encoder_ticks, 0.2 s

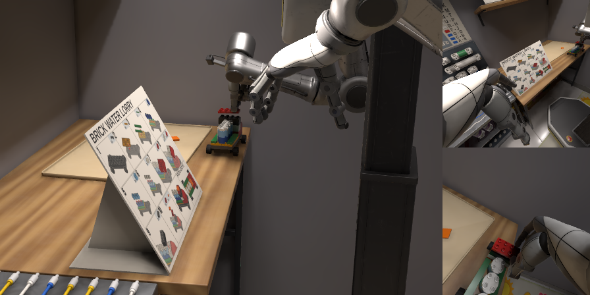R joints -17 13 -14 126 -31 -106 94, 347 -393 115, 8 -1 -100, 3 -100 1, 14, tips 16 28 123, 18 69 124, 7 48 72, -11 45 63. L joints -56 20 83 136 117 -103 -27, 30 500 345, -7 -33 -94, -98 19 0, 104, tips 9 10 133, 25 -112 135, 6 -113 135, -11 -113 131. Torso joints 873. Base. Camera -87 1430 578, 24 -92 -30, -97 -26 2
1853,2194,1887,3477,1701,838,3113,14,16,28,123,18,69,124,7,48,72,-11,45,63,1406,2272,2996,3592,3382,871,1743,104,9,10,133,25,-112,135,6,-113,135,-11,-113,131,873,0,0,2048

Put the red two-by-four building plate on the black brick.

1836,2189,1895,3478,1706,871,3133,0,15,32,122,19,65,122,7,48,72,-11,45,63,1406,2271,2996,3591,3382,871,1743,104,9,10,133,25,-112,135,6,-113,135,-11,-113,131,873,0,0,2048
